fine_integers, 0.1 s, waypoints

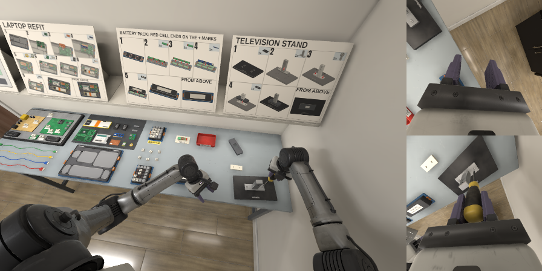R 621 -41 218, 0 0 -100, 19 -98 0, 29. L 360 155 182, -5 -57 -82, -100 9 0, 50. Base. Head 40 56. Camera 214 46 912, 43 36 -83, 64 -77 0
62147,-4058,21820,31252,2990,3,2870,35956,15497,18172,17780,-19416,5620,4957,0,0,0,6973,9760

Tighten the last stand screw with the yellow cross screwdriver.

62302,-4233,21010,31256,2916,16,30,35999,15428,18183,17780,-19416,5621,4957,8,-2,2,6854,9756
